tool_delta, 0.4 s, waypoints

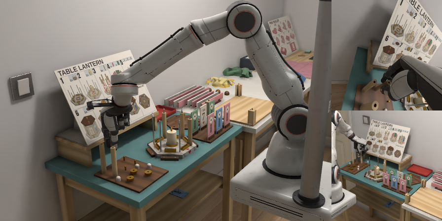R -214 615 1301, 0 100 0, -39 0 92, 7, tips 22 50 177, 34 78 178, 9 79 178, -14 60 80, -31 59 73. Base. Camera 720, -1 35 94, 100 3 0

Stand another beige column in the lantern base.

R500500494500500500493t500507498i499496499m500497499r500501499l501500503 B500500500
